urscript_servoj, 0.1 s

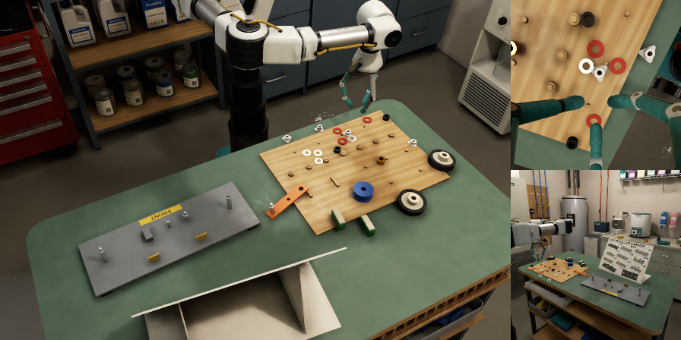R joints 91 1 -93 82 -89 87 89, 435 180 109, -1 0 -100, -99 13 1, 32, tips 0 -22 199, 19 11 200, -19 11 200. Torso joints 391. Base. Camera 1349 -593 1066, -62 28 -73, 44 90 -2
servoj([1.5909, 0.0090, -1.6227, 1.4232, -1.5606, 1.5250, 1.5459])
rq_move(208)
set_thumb([0.000, -0.022, 0.199])
set_index([0.019, 0.011, 0.200])
set_middle([-0.019, 0.011, 0.200])
set_torso([0.391])
set_base([0.000, 0.000, 0.0000])

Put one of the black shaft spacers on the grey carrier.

servoj([1.5795, -0.1752, -1.6241, 1.2122, -1.5680, 1.5174, 1.3719])
set_index([0.019, 0.011, 0.199])
set_middle([-0.019, 0.011, 0.199])
set_base([0.000, 0.000, 0.0001])
